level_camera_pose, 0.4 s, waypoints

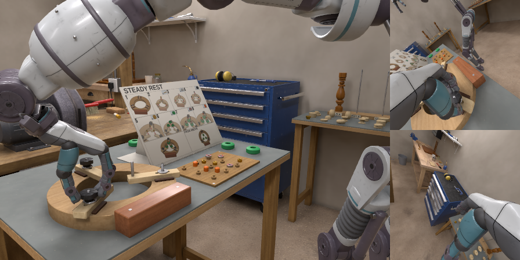R 532 -200 1516, 0 100 0, -5 0 100, 119, tips 21 -14 152, 30 130 154, 6 130 155. L -238 294 625, 0 100 1, -76 0 -65, 34, tips 21 -30 153, 34 -83 155, 9 -85 154. Base. Camera 373, 0 24 97, 100 0 0
R633450629500600500495500600119t500500500i500500500m500500500 L441573406500600501424500435034t500500500i500500500m500500500 B500500500

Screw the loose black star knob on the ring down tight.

L441573406500600501418500443017t501486497i499509498m499506498
